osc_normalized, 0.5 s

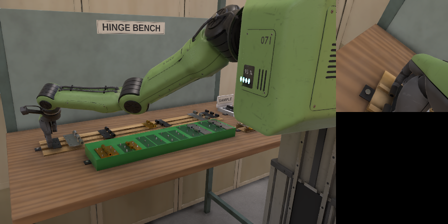R 528 -634 26, -1 -1 -100, 18 -98 1, 32, tips 15 14 124, 13 79 125, 6 44 66, -10 41 58. Base. Camera 434 383 431, -34 -90 -29, -94 35 2

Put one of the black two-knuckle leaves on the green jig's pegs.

[-0.012, 0.010, 0.147, -0.009, 0.039, -0.028, 0.63, 0.000, 0.000, 0.000, 0.000, 0.000, 0.000, 0.000, 0.007, -0.014, 0.000, 0.007, -0.006, 0.000, 0.000, 0.000]
